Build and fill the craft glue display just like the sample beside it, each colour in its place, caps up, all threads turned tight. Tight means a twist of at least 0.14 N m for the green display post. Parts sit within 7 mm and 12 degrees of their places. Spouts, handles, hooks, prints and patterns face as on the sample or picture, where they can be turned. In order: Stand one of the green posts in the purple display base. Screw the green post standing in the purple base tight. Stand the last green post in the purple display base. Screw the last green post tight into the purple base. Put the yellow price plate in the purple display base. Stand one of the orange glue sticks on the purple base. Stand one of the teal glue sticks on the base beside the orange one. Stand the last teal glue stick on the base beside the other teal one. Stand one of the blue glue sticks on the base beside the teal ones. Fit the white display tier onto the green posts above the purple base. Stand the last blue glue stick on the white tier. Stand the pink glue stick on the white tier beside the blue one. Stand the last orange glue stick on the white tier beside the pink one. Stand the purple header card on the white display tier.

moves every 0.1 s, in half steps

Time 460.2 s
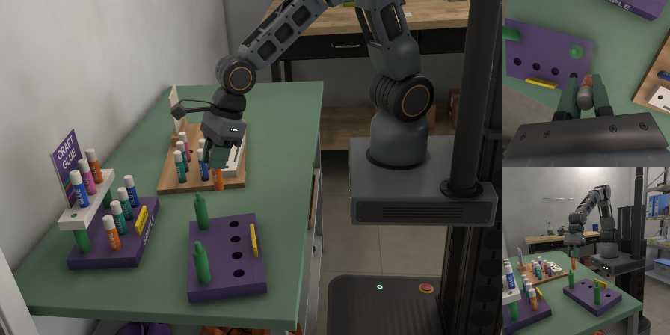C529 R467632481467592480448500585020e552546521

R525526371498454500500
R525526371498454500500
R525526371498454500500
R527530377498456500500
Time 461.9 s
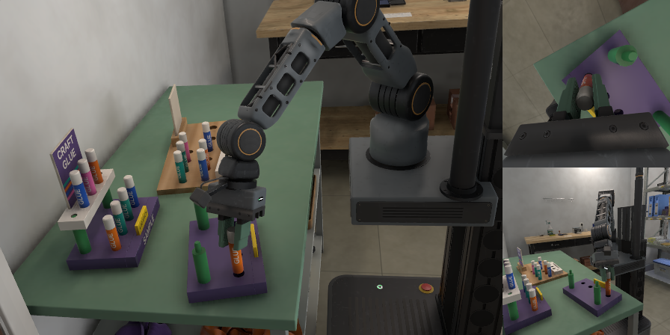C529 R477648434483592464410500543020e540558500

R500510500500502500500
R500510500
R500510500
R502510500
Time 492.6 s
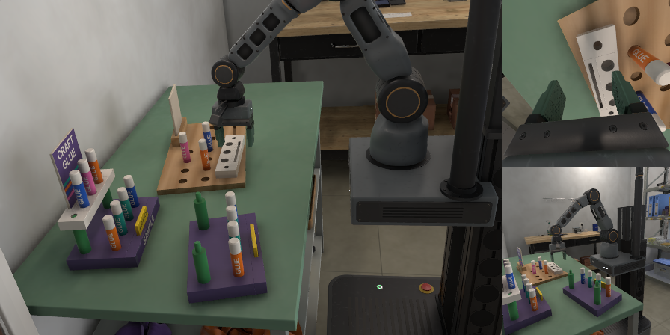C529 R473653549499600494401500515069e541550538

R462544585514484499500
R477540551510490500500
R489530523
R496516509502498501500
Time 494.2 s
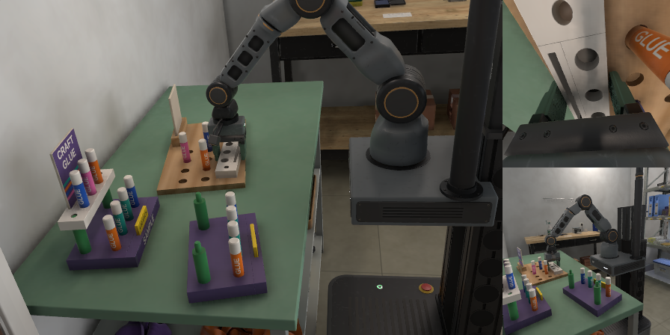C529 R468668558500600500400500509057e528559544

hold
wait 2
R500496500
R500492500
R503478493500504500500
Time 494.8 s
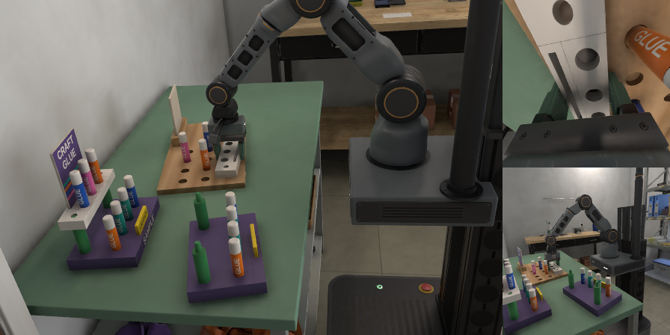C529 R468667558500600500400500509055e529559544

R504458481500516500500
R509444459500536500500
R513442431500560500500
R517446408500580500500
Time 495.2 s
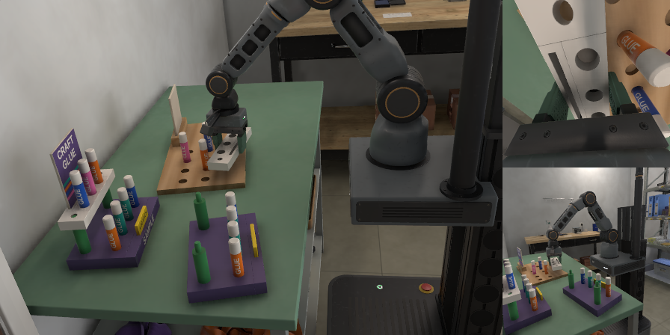C529 R470657550499600500406499534055e536553539

R520450393500594500500
R520452384500600500500
R518452383498602500500
R509456381498602500500
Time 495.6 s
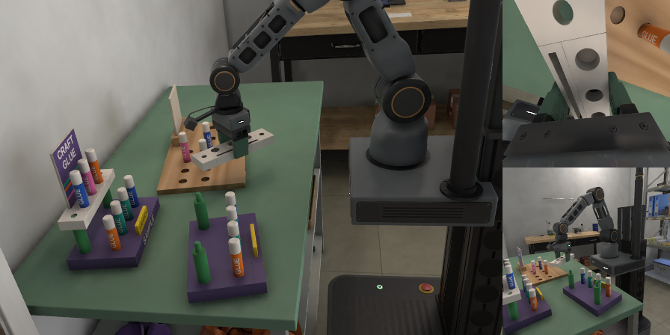C529 R474646526499600501452499588055e545548530

R501460381498602500500
R492466377500602500500
R482472377500600500500
R471478377498598500500
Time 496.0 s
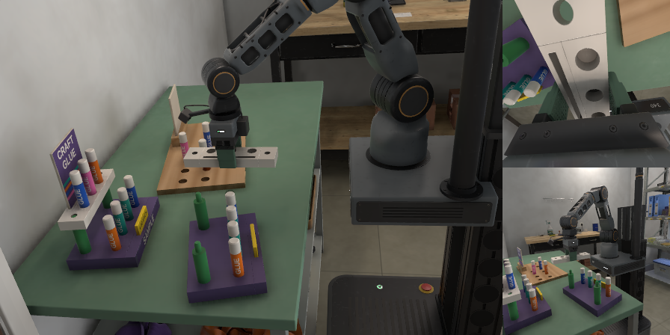C529 R473639500500600501525499597055e545549522

R463482377498596500500
R459484378498596500500
R457488379498594500500
R457492385499588502500
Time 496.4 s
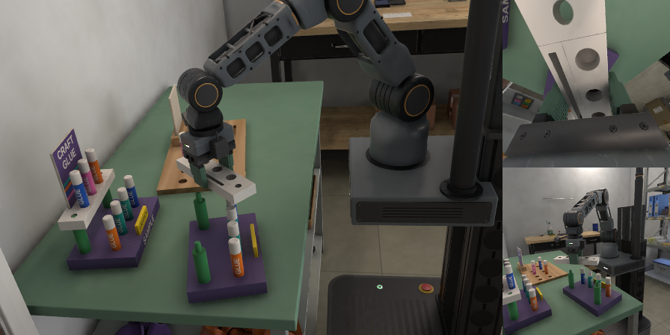C529 R466635474501600501582499557055e536556511

R461496396499580502500
R468506417498564500500
R479516445500542500500
R487520470500524500500
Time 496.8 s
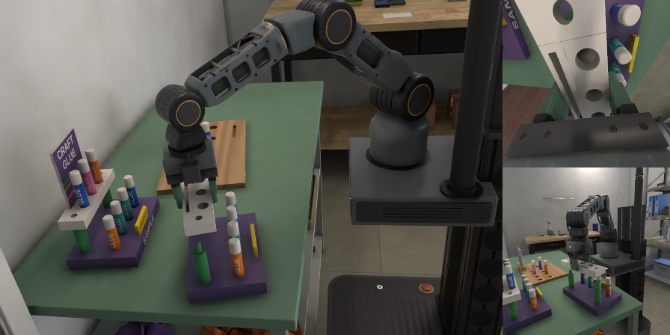C529 R459636456501600501599499513055e529567501

R495516487
R498510499
hold
hold
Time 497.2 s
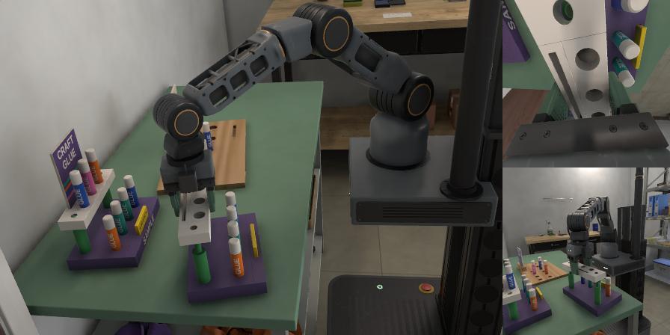C529 R459639454500600500600500509055e527568499

hold
R500502500
R502506500
R502510500
R500510500498500500500
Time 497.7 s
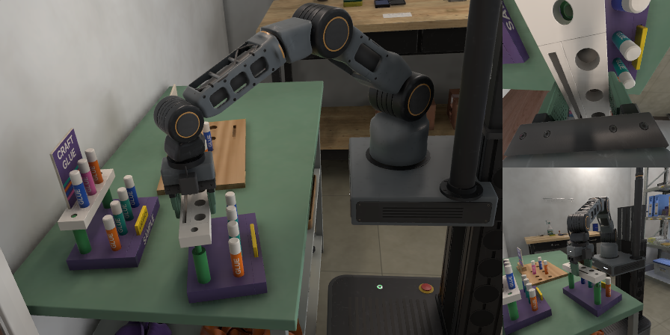C529 R459640454500600500600500509055e527569499

R500510500
R500508500
R500510500
R500510500
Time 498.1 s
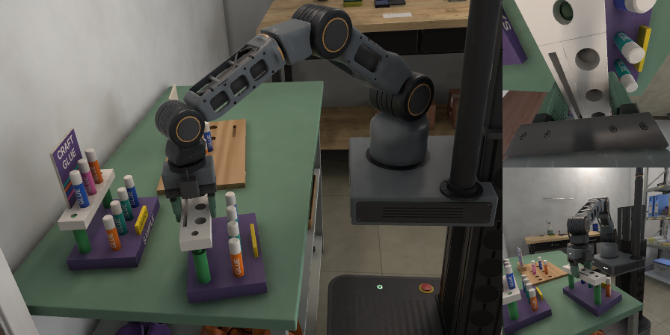C529 R459643454500600499600500509055e527569499

R500510502
R500510500
R500510500
R500510500
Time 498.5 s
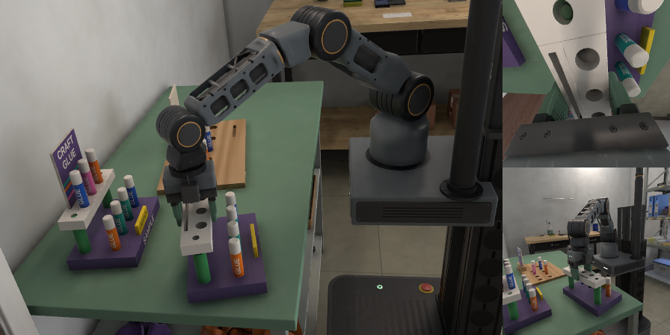C529 R459645454500600499600500509055e526570499

R500510500
R500510500
R500508500
hold
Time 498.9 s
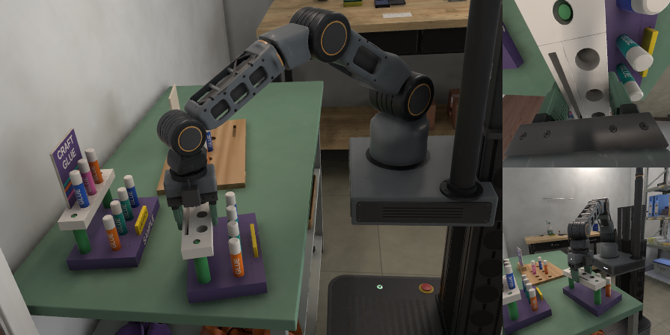C529 R459647454500600500600500509055e526570499

R500504500
hold
hold
R500500500
hold
hold
hold
R500500500500500500510
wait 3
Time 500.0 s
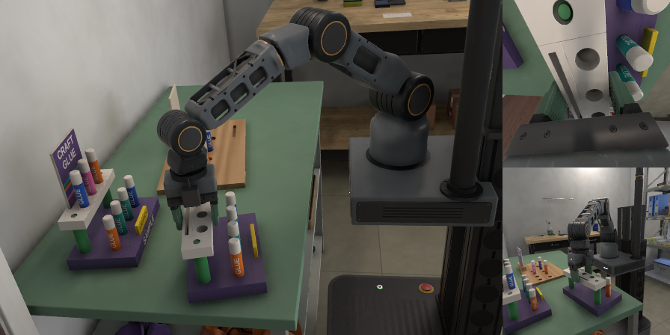C529 R459647454500600500600500509065e526570499

hold
hold
R500498502
R499484506
R500466516
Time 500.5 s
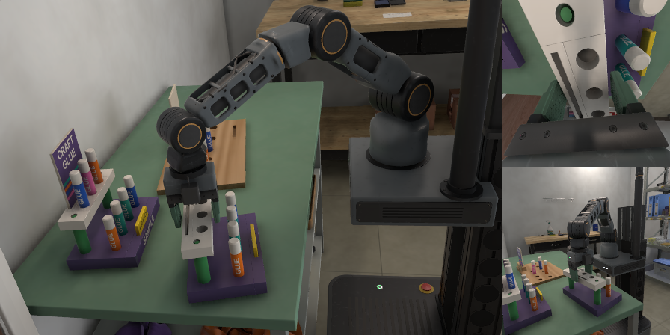C529 R459645455500600500600500509065e526570499

R500454551500498500500
R500450588500496500500
R501460617502494500500
R499472628502494500467
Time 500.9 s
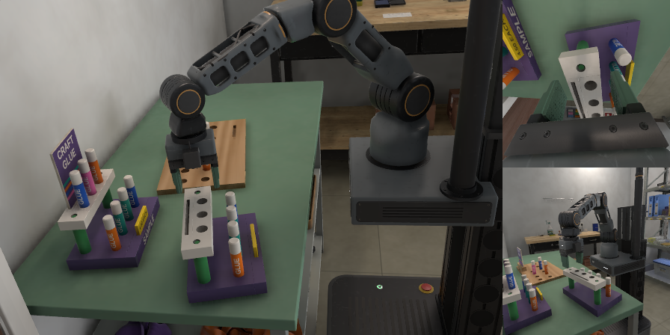C529 R459636475500600500599500512065e531561508

R498482634502490500500
R499484636504486501500
R501488635506478501500
R498492634508470500500
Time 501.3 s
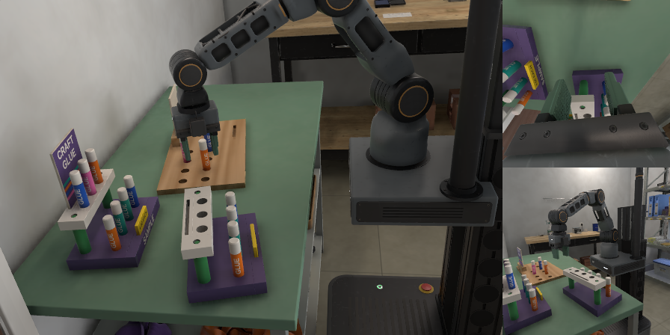C529 R458632503499600503597500525047e536554520

R497496636511456502500
R497498636514444505500
R497502636514430509500
R495508635515416513500
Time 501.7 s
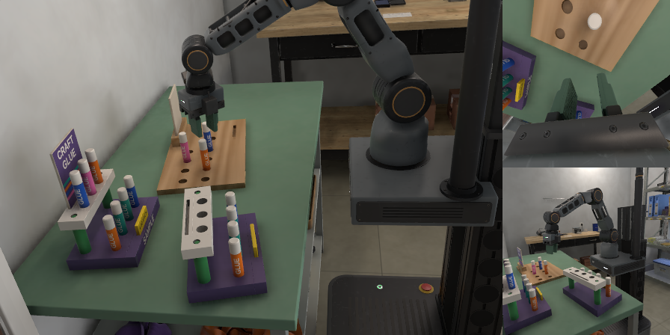C529 R457632532491599509576501565032e539551530

R494510625516408515500
R493510612512408518500
R494512598508414517500
R494512588506422517500
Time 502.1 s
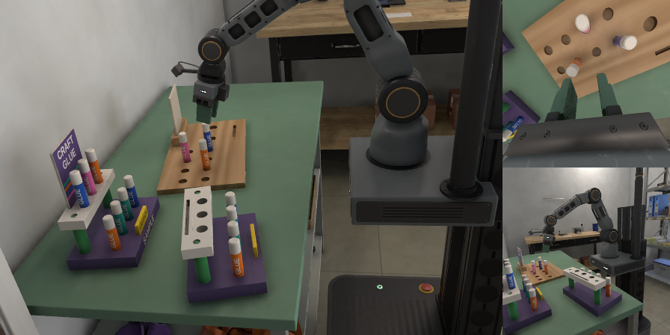C529 R456635556473596504521501598032e544549538

R494512581504426518500
R496514579502428516500
R495518577500428516500
R493524557499444513500
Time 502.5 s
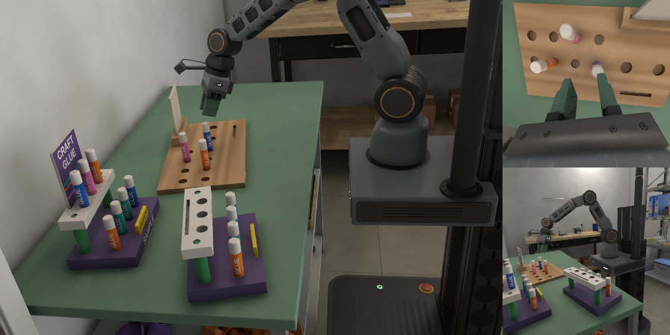C529 R455638572463592488470501596032e542551547

R492528535500466508500
R494522512501482504500
hold
R500502500
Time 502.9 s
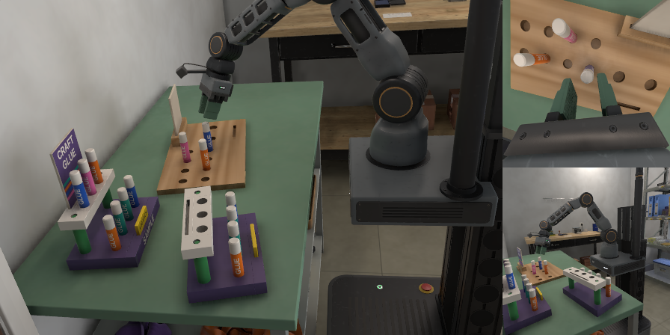C529 R454642575462591484460500591032e539554551

hold
hold
R498510499
R493526497
R489542496
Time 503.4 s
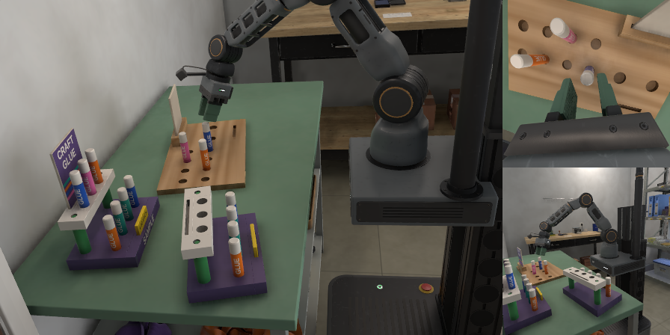C529 R453645575463591484460500592032e537555551

R487554497500500498500
R487550497
R489538496500500500484
R495520497
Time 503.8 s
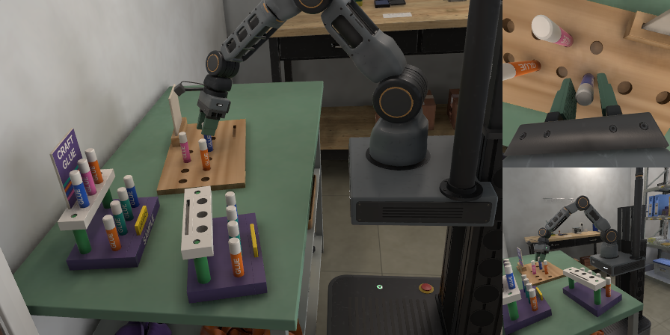C529 R450655574463592484460500592032e531559553

hold
R500502500
hold
hold
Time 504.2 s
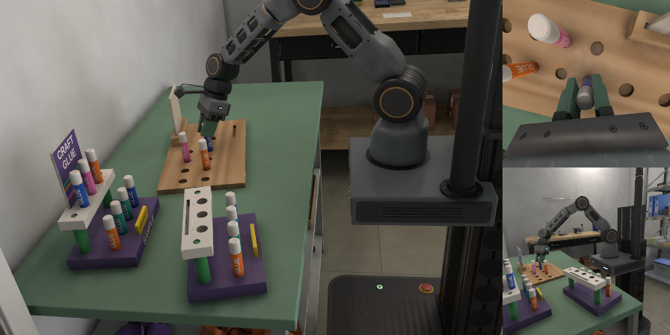C529 R450656574463592484460500592020e531560553

hold
R500490500
R500474500
R505454486500502500500
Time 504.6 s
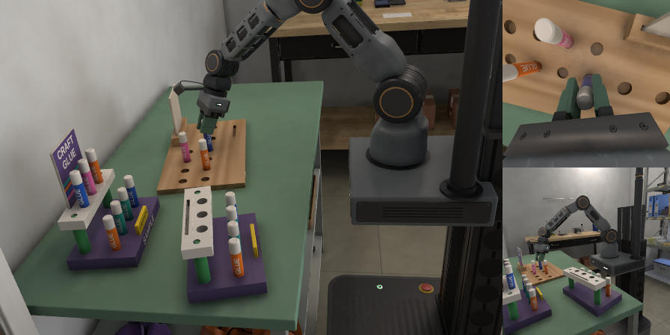C529 R450652574463592484460500592020e532559553

R513440468500504500500
R522432437500508500500
R532432408500510500500
R538436390500512500500
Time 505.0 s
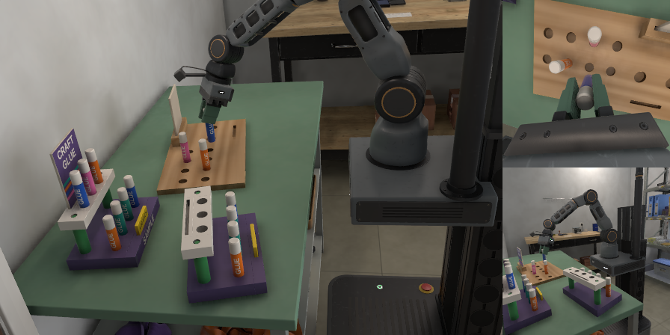C529 R456638558462591486466500594020e542550544

R541440386500512498500
R541444384500512498500
R538446382500512498500
R533448379498514500500
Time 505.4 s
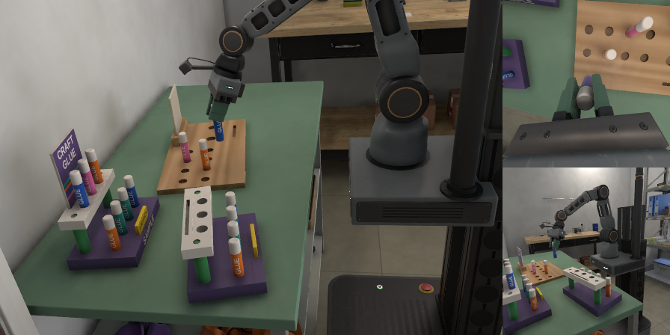C529 R464626533461592490475500597020e558543534

R529454378498514500500
R522462374500514500500
R513468370500514500500
R504476366498514500500
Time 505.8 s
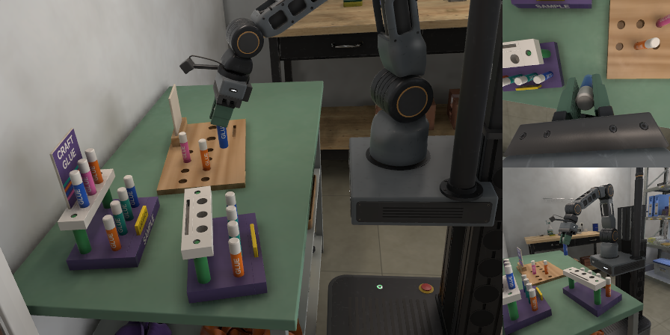C529 R469618506460591494485500599020e566542530

R497482365498514499500
R489490365500514500500
R483498364500512500500
R478504363498512500500
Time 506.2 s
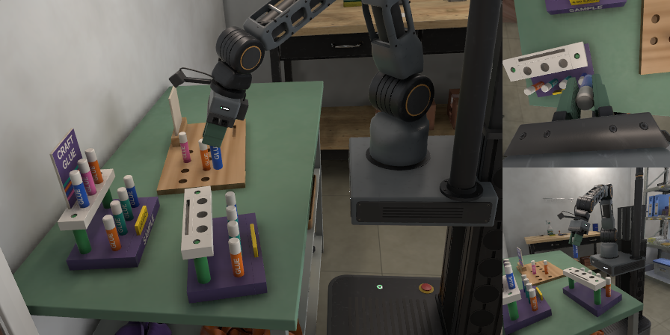C529 R467616477460592498495500600020e558544522

R476508364498514500500
R475512366498514500500
R476516370498512500500
R480520396500510500500
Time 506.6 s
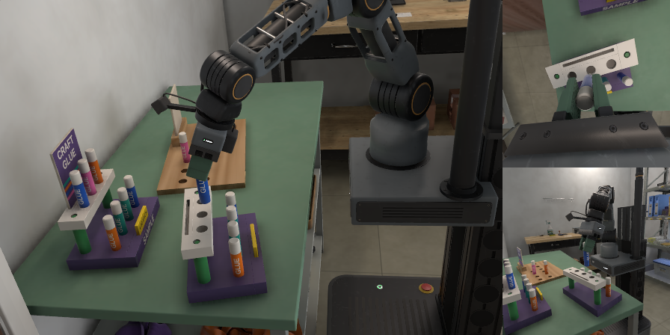C529 R462619450460592502505500600020e546553506

R487526427500506500500
R493526461
R497518486498502500500
R498510500
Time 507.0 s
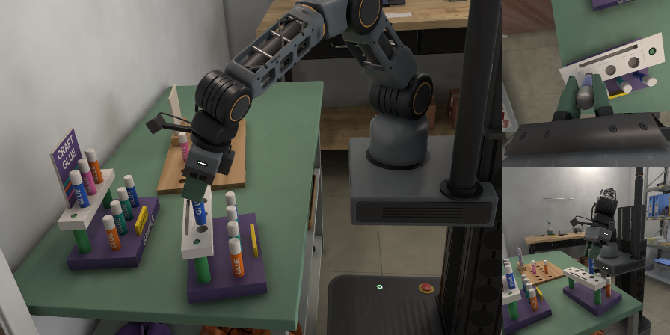C529 R461623442460592502508501600020e541559498

R499504502500500500500
hold
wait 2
R500502500
R500508498500498500500
